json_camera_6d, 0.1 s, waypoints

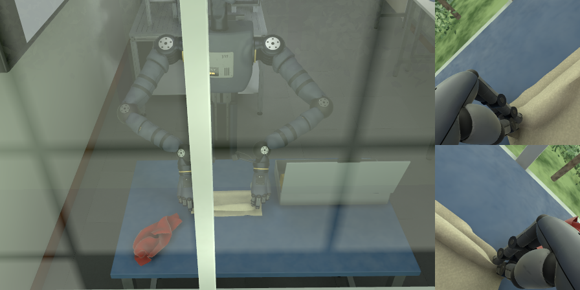R -99 247 1742, 2 80 60, 8 60 -79, 0, tips 15 42 125, 26 48 125, 5 48 125, -10 43 56, -22 42 51. L 152 238 1747, 1 80 60, 8 -60 79, 0, tips 16 -41 125, 25 -45 124, 6 -51 126, -10 -43 56, -22 -42 51. Base. Camera 1272, -2 -80 -60
{"right": {"position": [-0.099, 0.247, 1.742], "rotation": [0.996, -0.065, 0.056, 0.084, 0.601, -0.794], "gripper": 0.000, "thumb": [0.015, 0.042, 0.125], "index": [0.026, 0.048, 0.125], "middle": [0.005, 0.048, 0.125], "ring": [-0.010, 0.043, 0.056], "little": [-0.022, 0.042, 0.051]}, "left": {"position": [0.152, 0.238, 1.747], "rotation": [-0.996, -0.039, 0.076, 0.085, -0.602, 0.794], "gripper": 0.000, "thumb": [0.016, -0.041, 0.125], "index": [0.025, -0.045, 0.124], "middle": [0.006, -0.051, 0.126], "ring": [-0.010, -0.043, 0.056], "little": [-0.022, -0.042, 0.051]}, "base": [0.000, 0.000, 0.000]}

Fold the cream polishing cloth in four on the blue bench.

{"right": {"position": [-0.098, 0.248, 1.740], "rotation": [0.996, -0.065, 0.057, 0.084, 0.601, -0.795], "gripper": 0.000, "thumb": [0.019, 0.072, 0.110], "index": [0.020, 0.036, 0.120], "middle": [0.005, 0.035, 0.118], "ring": [-0.010, 0.042, 0.056], "little": [-0.021, 0.042, 0.051]}, "left": {"position": [0.152, 0.242, 1.741], "rotation": [-0.996, -0.045, 0.083, 0.093, -0.604, 0.792], "gripper": 0.000, "thumb": [0.019, -0.071, 0.111], "index": [0.020, -0.035, 0.119], "middle": [0.005, -0.036, 0.117], "ring": [-0.011, -0.043, 0.056], "little": [-0.021, -0.041, 0.051]}, "base": [0.000, 0.000, 0.000]}
